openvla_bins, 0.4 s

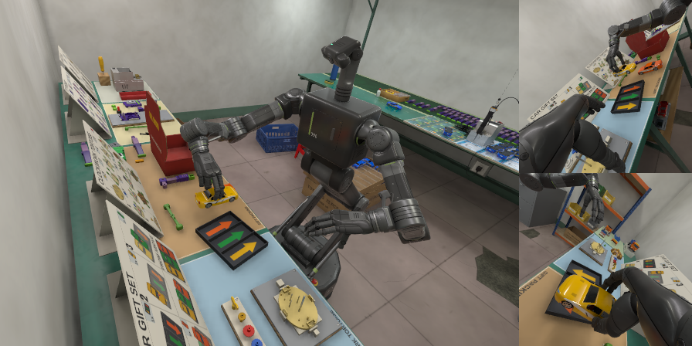R -156 66 931, 0 92 38, 54 32 -78, 51, tips 15 11 124, 24 76 125, 6 78 126, -10 43 56, -22 42 51. L 190 183 791, -48 69 54, 86 49 14, 96, tips 15 12 123, 21 -106 124, 4 -106 125, -13 -107 122, -28 -104 102. Base. Camera 720, 12 -83 -54

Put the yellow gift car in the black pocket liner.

128 128 128 128 128 128 96 127 128 129 128 128 128 128 128 128 128 128 128 128 128 128 128 128 128 128 128 128 255 128 128 128 128 128 128 128 128 128 128 128 128 128 128 128 133 158 166
